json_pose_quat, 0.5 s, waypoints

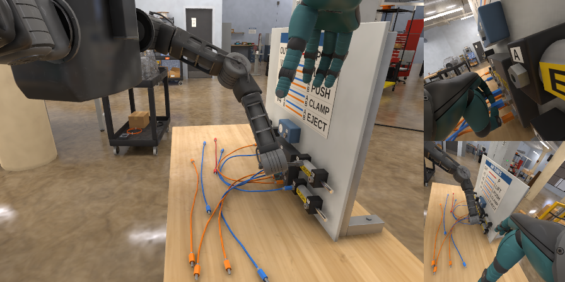R 511 -244 513, -17 7 -98, 39 92 0, 96, tips 15 -12 123, 21 106 124, 4 106 125, -13 107 122. L 513 288 68, 17 39 -90, 29 -90 -33, 2, tips 17 -35 107, 19 -58 109, 7 -45 63, -11 -43 56. Base. Camera 478 -629 575, -22 90 -38, 97 24 0
{"right": {"position": [0.511, -0.244, 0.513], "rotation": [0.089, -0.198, -0.976, -0.017], "gripper": 0.096, "thumb": [0.015, -0.012, 0.123], "index": [0.021, 0.106, 0.124], "middle": [0.004, 0.106, 0.125], "ring": [-0.013, 0.107, 0.122]}, "left": {"position": [0.513, 0.288, 0.068], "rotation": [0.187, -0.967, -0.129, -0.113], "gripper": 0.002, "thumb": [0.017, -0.035, 0.107], "index": [0.019, -0.058, 0.109], "middle": [0.007, -0.045, 0.063], "ring": [-0.011, -0.043, 0.056]}, "base": [0.000, 0.000, 0.000]}

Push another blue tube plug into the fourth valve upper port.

{"right": {"position": [0.512, -0.243, 0.513]}, "left": {"position": [0.526, 0.293, 0.075], "rotation": [0.193, -0.964, -0.138, -0.121], "gripper": 0.000, "thumb": [0.021, -0.057, 0.091], "index": [0.023, -0.037, 0.093], "ring": [-0.011, -0.043, 0.055]}}
